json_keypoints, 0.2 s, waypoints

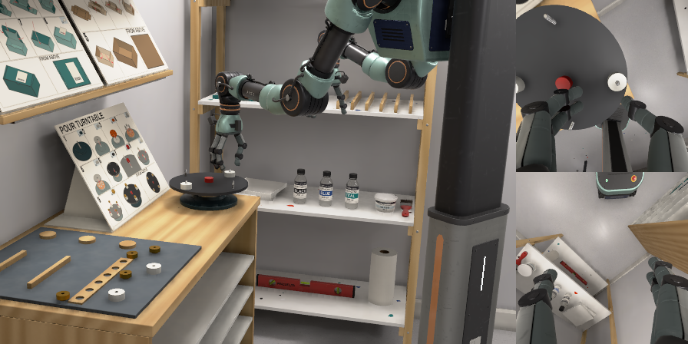R 594 -182 227, 0 0 -100, 0 100 0, 126, tips 0 -75 146, 12 74 147, -12 74 147. L 558 246 112, 0 0 -100, 15 -99 0, 55, tips 0 37 146, 12 -35 147, -12 -35 147. Base. Camera -1065 1407 595, 76 -60 -25, -61 -79 3
{"right": {"points": [594.8, -182.5, 346.5, 594.6, -255.5, 226.5, 594.4, -109.4, 226.6], "thumb": [0.0, -74.9, 145.6], "index": [11.5, 73.6, 146.7], "middle": [-11.5, 73.6, 146.7]}, "left": {"points": [557.4, 245.2, 232.1, 563.4, 208.7, 112.0, 552.0, 282.5, 112.2], "thumb": [0.0, 36.6, 145.6], "index": [11.5, -35.5, 146.6], "middle": [-11.5, -34.9, 146.6]}, "base": [0.0, 0.0, 0.000]}

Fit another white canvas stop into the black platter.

{"right": {"points": [594.6, -181.6, 346.8, 594.3, -254.7, 226.9, 594.1, -108.6, 226.8]}, "left": {"points": [523.7, 286.8, 231.2, 529.5, 249.4, 111.2, 517.8, 324.8, 111.3], "thumb": [0.0, 37.3, 145.6], "index": [11.5, -36.5, 146.5], "middle": [-11.5, -35.7, 146.5]}, "base": [0.1, -0.1, 0.000]}
